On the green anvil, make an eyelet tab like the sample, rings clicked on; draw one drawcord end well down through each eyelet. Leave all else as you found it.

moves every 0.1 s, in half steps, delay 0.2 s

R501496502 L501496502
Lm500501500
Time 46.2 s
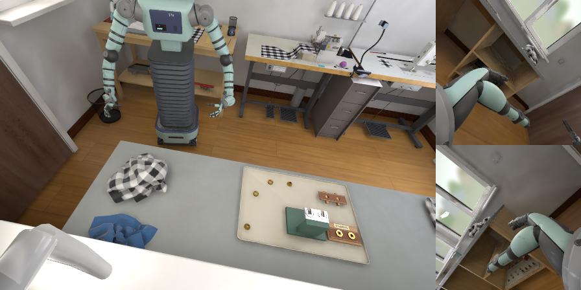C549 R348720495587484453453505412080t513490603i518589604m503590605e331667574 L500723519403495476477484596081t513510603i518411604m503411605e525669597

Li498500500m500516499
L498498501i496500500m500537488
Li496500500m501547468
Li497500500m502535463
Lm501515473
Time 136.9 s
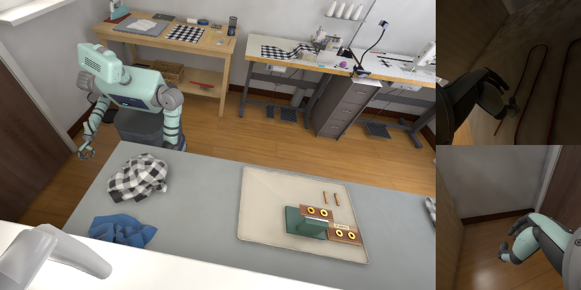C549 R319764428544575450425500434010t515523590i515556592m505536562e320720539 L424774360496600495414499551011t514477591i514444592m505463562e442736440

hold
L499498498
L500498500500500500500
hold
hold
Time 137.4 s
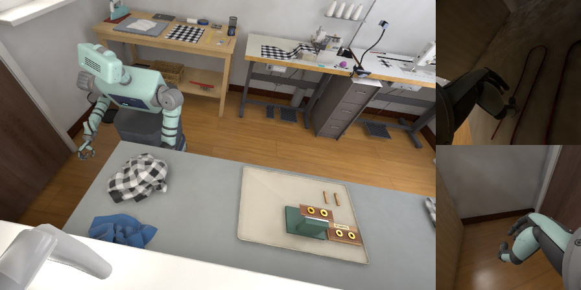C549 R319763428544575450425500434010t515523590i515556592m505536562e320720539 L423774358498600497413500550011t514477591i514444592m505463562e440735437

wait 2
L512510493
L520524486
L517524489
L509518495
L504514499
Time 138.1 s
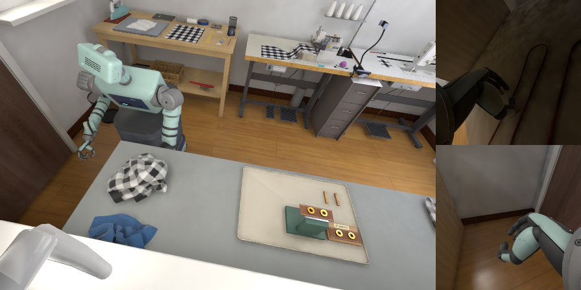C549 R319763428544575450425500434010t515523590i515556592m505536562e320720539 L425777356498600497413500550011t514477591i514444592m505463562e442735435

L503510501
L501504502
hold
hold
hold
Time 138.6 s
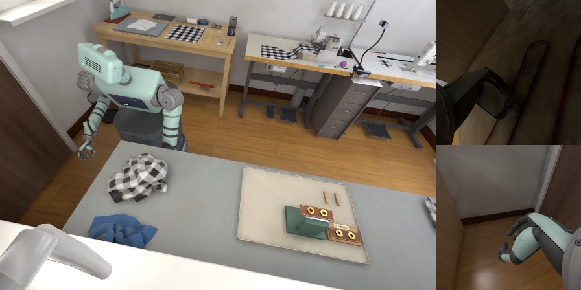C549 R319763428544575450425500434010t515523590i515556592m505536562e320720539 L426781355498600497413500549010t514477590i515445591m505463562e443734434

L501504502t500497501i500502501
Lt500495500i500504500
hold
Li500504501
Li500504501
Li500504501
Lt500499501i500504501
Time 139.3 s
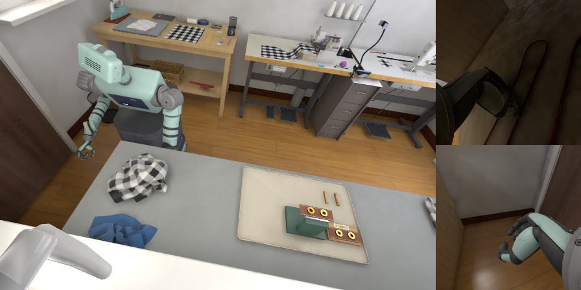C549 R319764428544575450425500434010t515523590i515556592m505536562e320720539 L426781355498600497413500549004t514472590i515448591m505464562e443734434

Lt500498501i500504501
Lt500497501i500504501
Lt500496500i500504500
Li500504500
Lt500497500i500504500
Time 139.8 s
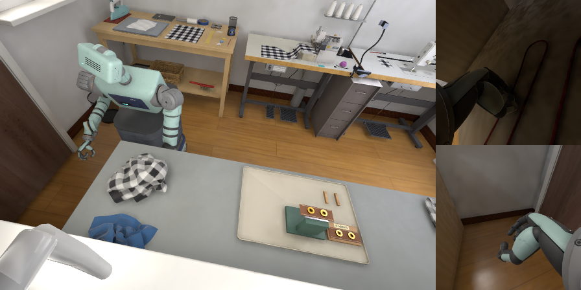C549 R319764428544575450425500434010t515523590i515556592m505536562e320720539 L427781355498600496413500549000t514470590i516454591m505464562e443734434

Lt500497500
Lt500498500i500502500
Lt501497498i501503498
Lt501493496i501506496m500500498
Lt502490495i502509495m500500497
hold
Lm500500497
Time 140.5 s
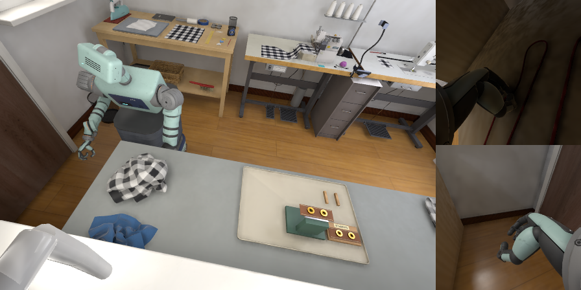C549 R319764428544575450425500434010t515523590i515556592m505536562e320720539 L427781355498600497413500549000t515468590i516457591m505464561e443734434

Lt501491495
Lm500500497
hold
L499502503m500500497
L501496502
L501486504m500500498
L501472508m500499498
